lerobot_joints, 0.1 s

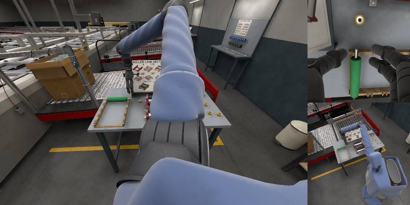R joints -13 118 -19 86 -61 34 -16, 518 -884 131, -5 10 -99, -31 94 11, 47, tips 0 -35 177, 15 34 178, -15 33 179. Torso joints 673. Base. Head -74 37. Camera 78 -94 653, 22 -77 -60, -96 -28 0
{"j1.pos": -13.3, "j2.pos": 117.6, "j3.pos": -18.7, "j4.pos": 86.5, "j5.pos": -60.6, "j6.pos": 33.9, "j7.pos": -16.2, "grip.pos": 31, "thumb_x.pos": 0.0, "thumb_y.pos": -35.3, "thumb_z.pos": 176.9, "index_x.pos": 15.2, "index_y.pos": 34.2, "index_z.pos": 178.4, "middle_x.pos": -15.2, "middle_y.pos": 33.4, "middle_z.pos": 178.6, "t1.pos": 673.1, "forward.pos": 0.0, "left.pos": 0.0, "turn_left.pos": 0.0, "pan.pos": -73.8, "tilt.pos": 36.7}

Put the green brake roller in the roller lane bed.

{"j1.pos": -20.5, "j2.pos": 118.7, "j3.pos": -10.4, "j4.pos": 86.2, "j5.pos": -58.8, "j6.pos": 31.1, "j7.pos": -11.3, "grip.pos": 31, "thumb_x.pos": 0.0, "thumb_y.pos": -35.4, "thumb_z.pos": 176.9, "index_x.pos": 15.2, "index_y.pos": 33.6, "index_z.pos": 178.3, "middle_x.pos": -15.2, "middle_y.pos": 33.6, "middle_z.pos": 178.7, "t1.pos": 673.4, "forward.pos": 0.1, "left.pos": 0.0, "turn_left.pos": 0.0, "pan.pos": -73.8, "tilt.pos": 36.7}
